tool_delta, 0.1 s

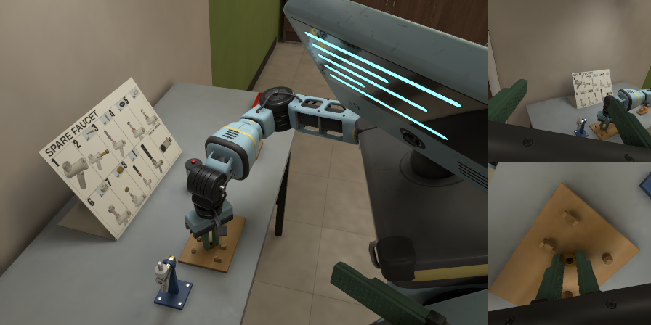R -80 771 640, 0 100 0, -80 0 -59, 18. L 44 257 141, -71 7 70, 70 14 70, 110. Base. Camera 795, 0 62 79, 100 -1 0

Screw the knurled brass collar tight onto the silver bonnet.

R500500498500500500493 B500500500
